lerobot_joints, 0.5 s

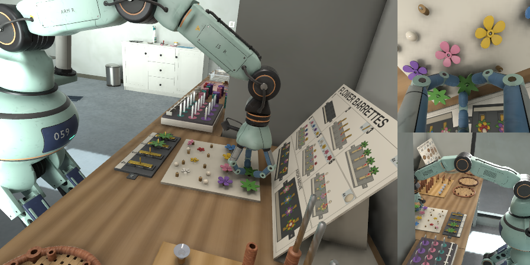R joints 0 61 53 0 57 -36, 648 1 20, 1 0 -100, 81 59 1, 29, tips 0 -18 133, 22 12 133, -22 12 133. Torso joints 250. Base. Camera 626 -591 383, -19 89 -41, 97 25 8
{"j1.pos": -0.1, "j2.pos": 61.0, "j3.pos": 52.6, "j4.pos": -0.1, "j5.pos": 56.7, "j6.pos": -36.1, "grip.pos": 21, "thumb_x.pos": 0.0, "thumb_y.pos": -17.7, "thumb_z.pos": 132.9, "index_x.pos": 22.4, "index_y.pos": 11.8, "index_z.pos": 133.0, "middle_x.pos": -22.1, "middle_y.pos": 11.7, "middle_z.pos": 133.2, "t1.pos": 250.0, "forward.pos": 0.0, "left.pos": 0.0, "turn_left.pos": 0.0}

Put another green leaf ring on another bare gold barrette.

{"j1.pos": -0.1, "j2.pos": 61.0, "j3.pos": 52.5, "j4.pos": -0.1, "j5.pos": 56.7, "j6.pos": -36.1, "grip.pos": 10, "thumb_x.pos": 0.0, "thumb_y.pos": -16.7, "thumb_z.pos": 130.9, "index_x.pos": 16.4, "index_y.pos": 8.8, "index_z.pos": 130.0, "middle_x.pos": -15.1, "middle_y.pos": 8.5, "middle_z.pos": 130.0, "t1.pos": 250.0, "forward.pos": 0.0, "left.pos": 0.0, "turn_left.pos": 0.0}
